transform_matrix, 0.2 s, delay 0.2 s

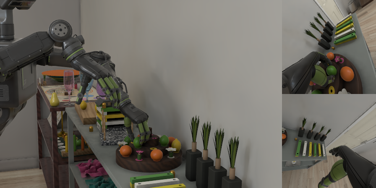R 433 -454 318, 0 0 -100, 98 -22 0, 96, tips 15 -12 123, 21 106 124, 4 106 125, -13 107 122, -28 104 102. L 538 -105 97, 13 5 -99, -78 62 -8, 30, tips 14 -25 124, 24 -70 125, 6 -69 125, -11 -43 56, -22 -41 51. Base. Camera 584 -1655 580, -2 98 -19, 100 2 1
right matrix: 0.219 0.976 -0.001 0.433 0.976 -0.219 0.004 -0.454 0.003 -0.001 -1.000 0.318; gripper: 0.096; thumb: 0.015 -0.012 0.123; index: 0.021 0.106 0.124; middle: 0.004 0.106 0.125; ring: -0.013 0.107 0.122; little: -0.028 0.104 0.102
left matrix: -0.606 -0.784 0.132 0.538 -0.787 0.616 0.046 -0.105 -0.118 -0.076 -0.990 0.097; gripper: 0.030; thumb: 0.014 -0.025 0.124; index: 0.024 -0.070 0.125; middle: 0.006 -0.069 0.125; ring: -0.011 -0.043 0.056; little: -0.022 -0.041 0.051
base: 0.000 0.000 0.000

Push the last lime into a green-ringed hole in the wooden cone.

right matrix: 0.219 0.976 0.000 0.433 0.976 -0.219 0.002 -0.454 0.002 0.000 -1.000 0.318
left matrix: -0.606 -0.784 0.132 0.538 -0.787 0.616 0.047 -0.105 -0.118 -0.076 -0.990 0.101; gripper: 0.047; thumb: 0.015 -0.016 0.124; index: 0.024 -0.077 0.125; middle: 0.006 -0.077 0.125; ring: -0.010 -0.040 0.061; little: -0.022 -0.040 0.054
